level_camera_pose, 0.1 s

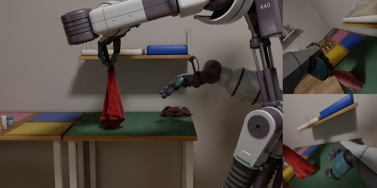R 105 272 1895, -82 58 -4, -5 -1 100, 34, tips 21 31 153, 30 86 155, 6 85 155. L -148 125 1891, -2 100 -9, 98 0 -22, 0, tips 21 -48 154, 31 -63 155, 6 -61 155. Base. Camera 1202, 0 14 99, 100 1 0
R526568724418558496495499600034t500500500i500500500m500500500 L463531723498600491598500478000t500500500i500500500m500500500 B500500500

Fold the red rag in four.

L467534723499600492599499483000t502480493i498515494m501507496
